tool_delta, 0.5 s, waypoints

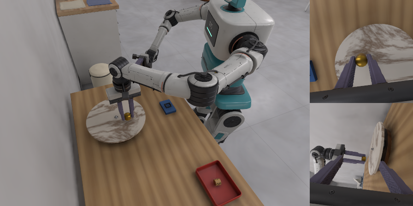R -108 628 812, -32 0 -95, 0 100 0, 100. L -122 646 569, 1 100 0, -91 1 -41, 31. Base. Camera 746, 0 71 71, 100 0 0

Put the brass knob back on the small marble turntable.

R500500500499500500500 L448542511499499454469 B500500500
